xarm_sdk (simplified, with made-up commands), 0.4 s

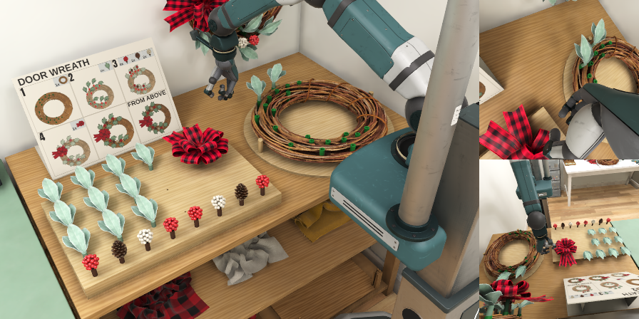R 657 154 128, -11 59 -80, 14 -79 -60, 13, tips 17 27 106, 17 67 108, 6 43 74. Base. Camera -434 761 940, 65 -41 -64, -55 -83 -3
arm.set_servo_cartesian([657.3, 154.3, 127.8, -143.0, 0.2, 10.2])
arm.set_gripper_position(117)
arm.move_thumb(17.4, 26.8, 106.3)
arm.move_index(17.3, 66.5, 107.9)
arm.move_middle(6.2, 43.4, 74.1)
base.move(0.0, 0.0, 0.0)

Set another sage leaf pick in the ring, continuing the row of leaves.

arm.set_servo_cartesian([636.3, 269.1, 127.9, -143.0, 0.2, 20.6])
arm.set_gripper_position(118)
arm.move_thumb(17.5, 26.5, 106.4)
arm.move_index(17.1, 66.7, 107.9)
arm.move_middle(6.2, 43.4, 74.2)
base.move(0.1, 0.0, 0.0)
